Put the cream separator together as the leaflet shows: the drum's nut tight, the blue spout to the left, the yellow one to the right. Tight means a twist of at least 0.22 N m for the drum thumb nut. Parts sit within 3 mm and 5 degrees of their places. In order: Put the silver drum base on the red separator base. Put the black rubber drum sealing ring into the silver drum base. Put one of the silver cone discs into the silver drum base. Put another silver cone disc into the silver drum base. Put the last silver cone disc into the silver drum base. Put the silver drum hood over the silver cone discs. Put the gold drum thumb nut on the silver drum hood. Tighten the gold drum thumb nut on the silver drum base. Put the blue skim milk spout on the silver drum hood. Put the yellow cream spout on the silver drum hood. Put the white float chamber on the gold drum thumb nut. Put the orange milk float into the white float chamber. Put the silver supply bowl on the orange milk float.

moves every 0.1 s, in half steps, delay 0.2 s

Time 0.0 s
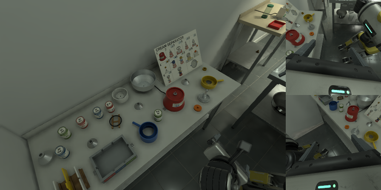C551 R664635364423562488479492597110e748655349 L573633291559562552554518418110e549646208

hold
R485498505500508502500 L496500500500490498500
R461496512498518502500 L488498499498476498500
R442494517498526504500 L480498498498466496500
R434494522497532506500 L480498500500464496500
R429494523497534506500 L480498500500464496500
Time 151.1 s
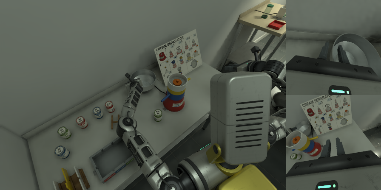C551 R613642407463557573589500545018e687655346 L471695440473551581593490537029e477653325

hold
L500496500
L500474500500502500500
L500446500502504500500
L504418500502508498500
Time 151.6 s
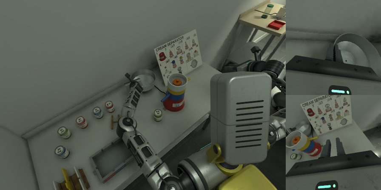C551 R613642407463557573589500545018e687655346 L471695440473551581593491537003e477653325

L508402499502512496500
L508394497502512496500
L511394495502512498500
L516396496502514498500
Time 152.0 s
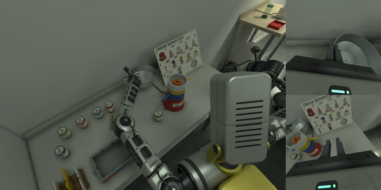C551 R613642407463557573589500545018e687655346 L472680440478552583595491531004e475645323

L519396492502514498500
L525398486502514498500
L534402483502514498500
L542410478502514498500
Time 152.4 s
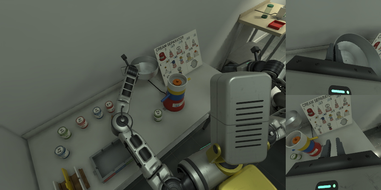C551 R613642407463557573589500545018e687655346 L475657438487552585598491520004e475637320

L553416473502514496500
L566430464502514496500
L576446457500514498500e496460476
L585466454500514498500
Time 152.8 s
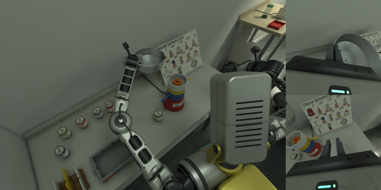C551 R613642407463557573589500545018e687655346 L484637433497551586599491509004e475629317

L589482450500514498500
L591494448500514498500
L589498448500514498500
L583504454500512498500
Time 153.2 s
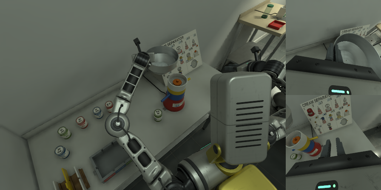C551 R613642407463557573589500545018e687655346 L502629423506551586600491498004e474621311

L572508459500512498500
L551516471498510496500
L530520483498506496500
L513514493500502498500
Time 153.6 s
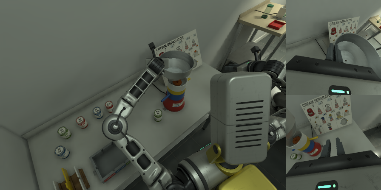C551 R613642407463557573589500545018e687655346 L521630413514551585599492488004e473618308

hold
hold
hold
L502500500498500496500
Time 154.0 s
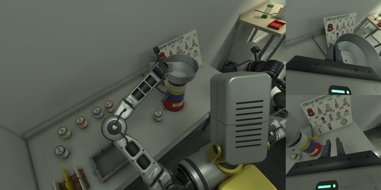C551 R613642407463557573589500545018e687655346 L525633411517551584599491486004e472619308

hold
L500498498
hold
hold
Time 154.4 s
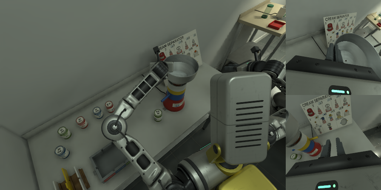C551 R613642407463557573589500545018e687655346 L525633411517552584599490486004e472619308

hold
L500504500500500496500
L500512500
L500514500
L500512498
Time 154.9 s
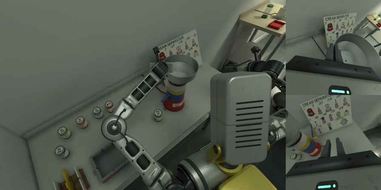C551 R613642407463557573589500545018e687655346 L525634411518551584598490486004e472619308

L500512498
L500510500
L500504500
L500500498
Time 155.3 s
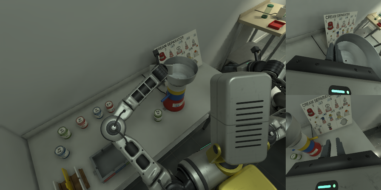C551 R613642407463557573589500545018e687655346 L525637411518551584598490486004e471621308

hold
hold
L500500500500500500536
hold
hold
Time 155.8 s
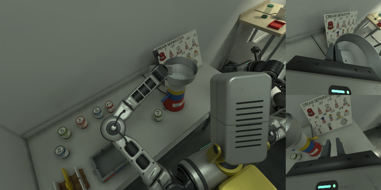C551 R613642407463557573589500545018e687655346 L525638410518551584598490486004e471621308

hold
hold
hold
L498478500500500500540
L494454495500500500540
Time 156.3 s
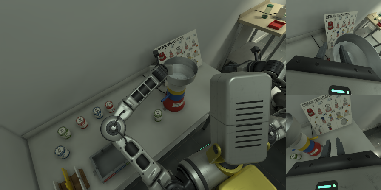C551 R613642407463557573589500545018e687655346 L525638410518551584598490486040e471621308

L487448471500496502540e498470474
L477454442498490504538
L474466419497488506500
L472480409497486506500
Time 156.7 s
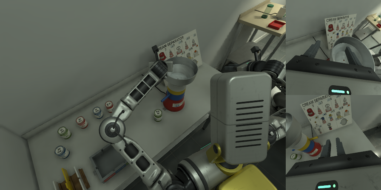C551 R613642407463557573589500545018e687655346 L522629406515551584599491488096e471617306

L471488405495486506500
L473492405495486506500
L473494405495486506500
L473496405495488506500
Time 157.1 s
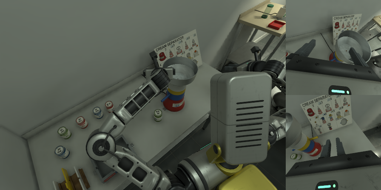C551 R613642407463557573589500545018e687655346 L516624386504554584600495498110e465612291

L474496409494488503500e486496434
L477498420494488503500e492498441
L484500438496492504500e492502455
L488500455498494502500
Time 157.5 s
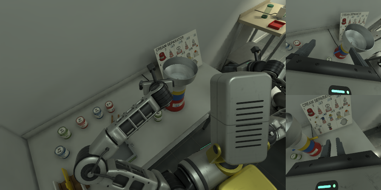C551 R613642407463557573589500545018e687655346 L510623365494556583600498508110e461612276

L492500475498496502500
hold
hold
hold
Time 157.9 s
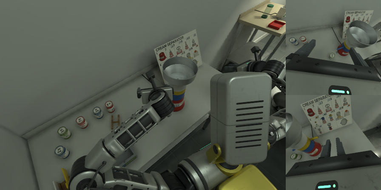C551 R613642407463557573589500545018e687655346 L508623357490557582599500512110e460612269

hold
hold
hold
hold
